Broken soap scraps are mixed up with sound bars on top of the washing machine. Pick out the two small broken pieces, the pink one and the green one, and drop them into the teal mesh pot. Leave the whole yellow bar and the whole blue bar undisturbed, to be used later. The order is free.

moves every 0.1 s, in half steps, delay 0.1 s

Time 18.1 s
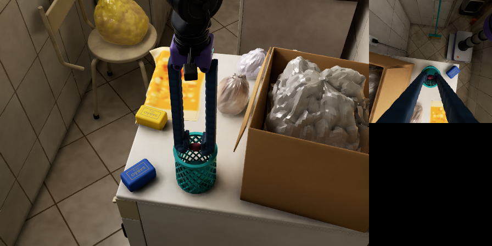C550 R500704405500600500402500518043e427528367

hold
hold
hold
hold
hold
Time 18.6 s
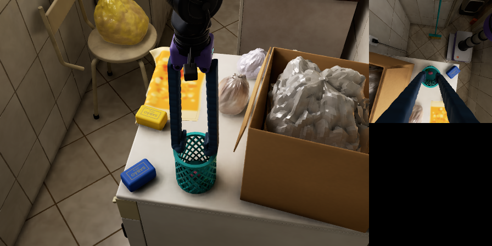C550 R500704404500600500402500518045e427528367

hold
hold
hold
hold
R500470498500500500508
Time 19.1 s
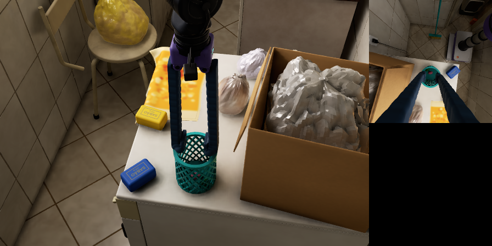C550 R500704405500600500402500518045e427528367

R495438497500500500517
R484412490
R473404484500500500509
R458406476
R447412470500500502509
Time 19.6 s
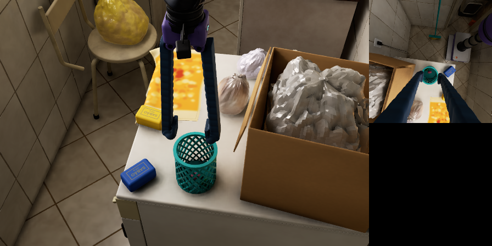C550 R496685402501600500402501518071e413516360

R453430473
R466450479
R482476491
R493492497
R500498498
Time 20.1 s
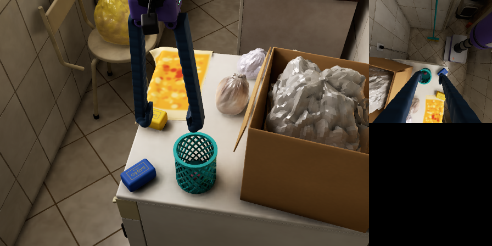C550 R487672397501600501402501518080e403510355

hold
hold
hold
hold
hold
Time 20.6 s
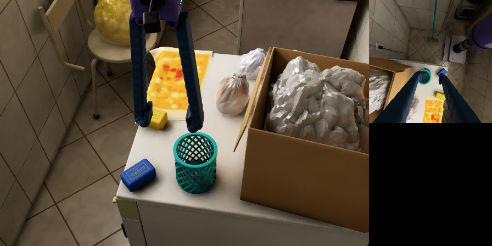C550 R487672397500600500402500518080e404510355

hold
hold
hold
hold
hold
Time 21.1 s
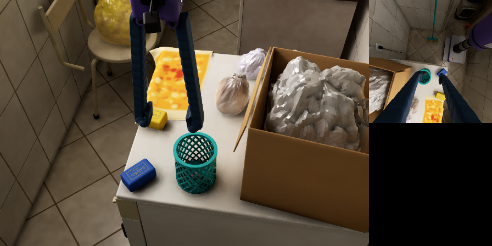C550 R487672397500600500402500518080e404510355

done
